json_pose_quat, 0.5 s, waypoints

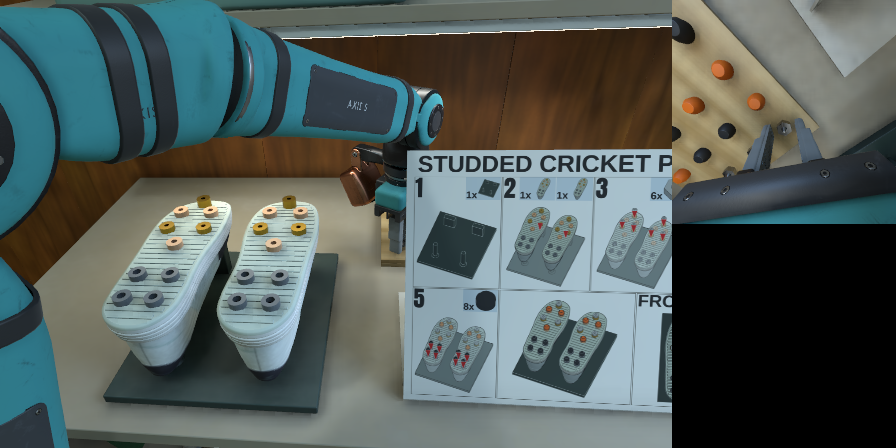R 495 -488 32, 0 1 -100, -68 74 0, 31. Base. Camera -83 -265 478, 82 -15 -55, -21 -98 -5
{"arm": {"position": [0.495, -0.488, 0.032], "rotation": [0.000, -0.362, 0.932, 0.003], "gripper": 0.031}, "base": [0.000, 0.000, 0.000]}

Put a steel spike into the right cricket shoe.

{"arm": {"position": [0.495, -0.487, 0.030], "gripper": 0.012}}
